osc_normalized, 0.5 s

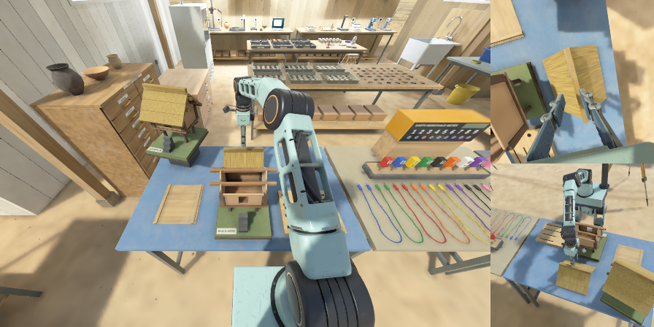R 675 145 177, -1 0 -100, 100 1 -1, 37. Base. Head 0 47. Camera 1 135 721, 69 0 -73, 0 -100 0

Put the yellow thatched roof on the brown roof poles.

[0.070, 0.005, -0.163, 0.000, 0.000, 0.000, 0.47, 0.000, 0.000, 0.000, 0.000, 0.000]
